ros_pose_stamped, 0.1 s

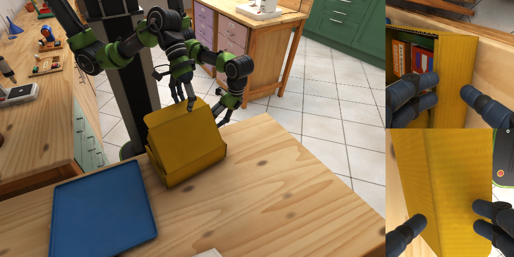R 477 100 1009, 5 -1 -100, -99 -14 -5, 47, tips 0 -32 146, 12 31 147, -12 31 146. L 470 215 855, 10 -67 -74, -11 73 -68, 21, tips 0 19 145, 12 -19 147, -12 -19 146. Base. Camera 993 -71 1407, -68 26 -69, 39 92 -5
right_pose: {position: {x: 0.4768, y: 0.1000, z: 1.0086}, orientation: {x: -0.756, y: 0.654, z: -0.020, w: 0.013}}
right_gripper: {position: 0.0465}
right_thumb: {thumb_x: 0.0000, thumb_y: -0.0324, thumb_z: 0.1456}
right_index: {index_x: 0.0115, index_y: 0.0311, index_z: 0.1467}
right_middle: {middle_x: -0.0115, middle_y: 0.0314, middle_z: 0.1463}
left_pose: {position: {x: 0.4695, y: 0.2149, z: 0.8555}, orientation: {x: -0.069, y: 0.929, z: -0.362, w: 0.027}}
left_gripper: {position: 0.0214}
left_thumb: {thumb_x: 0.0000, thumb_y: 0.0193, thumb_z: 0.1452}
left_index: {index_x: 0.0115, index_y: -0.0193, index_z: 0.1466}
left_middle: {middle_x: -0.0115, middle_y: -0.0190, middle_z: 0.1463}
base: {forward: 0.0000, left: 0.0000, turn_left: 0.000}

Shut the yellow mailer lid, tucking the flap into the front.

right_pose: {position: {x: 0.4640, y: 0.0992, z: 0.9841}, orientation: {x: -0.753, y: 0.652, z: -0.057, w: 0.062}}
right_gripper: {position: 0.0468}
right_thumb: {thumb_x: 0.0000, thumb_y: -0.0323, thumb_z: 0.1455}
right_index: {index_x: 0.0115, index_y: 0.0320, index_z: 0.1466}
right_middle: {middle_x: -0.0115, middle_y: 0.0315, middle_z: 0.1462}
left_pose: {position: {x: 0.4691, y: 0.2128, z: 0.8511}, orientation: {x: -0.070, y: 0.930, z: -0.359, w: 0.025}}
left_gripper: {position: 0.0201}
left_thumb: {thumb_x: 0.0000, thumb_y: 0.0192, thumb_z: 0.1453}
left_index: {index_x: 0.0115, index_y: -0.0178, index_z: 0.1465}
left_middle: {middle_x: -0.0115, middle_y: -0.0173, middle_z: 0.1464}
base: {forward: 0.0001, left: -0.0002, turn_left: 0.000}
